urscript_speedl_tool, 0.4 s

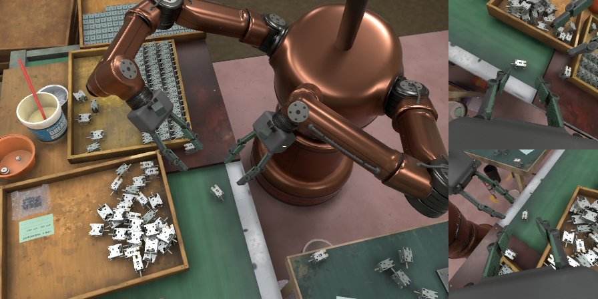R -58 823 494, 59 73 -35, -50 0 -86, 66. L 75 876 484, -56 78 -28, -48 -3 88, 66. Camera 944, 4 85 53, 100 -4 0

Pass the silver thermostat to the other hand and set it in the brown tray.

speedl(in_tool([0.000, 0.000, 0.000, 0.00, 0.00, 0.00]), a=5) # right
rq_move(133) # right
speedl(in_tool([-0.003, -0.003, 0.009, 0.21, 0.03, -0.16]), a=5) # left
rq_move(133) # left
